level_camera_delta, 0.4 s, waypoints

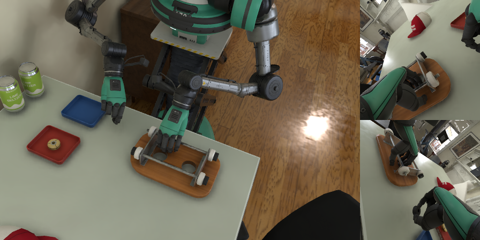R -133 785 729, -13 98 -17, 26 -13 -96, 10, tips 15 30 124, 16 64 125, 7 45 63, -10 41 57, -22 41 51. L 38 805 654, -2 100 0, 38 0 92, 22, tips 16 -28 124, 21 -65 125, 4 -65 125, -12 -66 122, -28 -68 109. Camera 837, 8 73 68, 99 -10 0

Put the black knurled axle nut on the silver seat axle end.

R517484491498518445490t502519494i502482494m500500500r500502499l500501499 L502516503501500499511t499510502i500500500m500498501r500500500l500500500
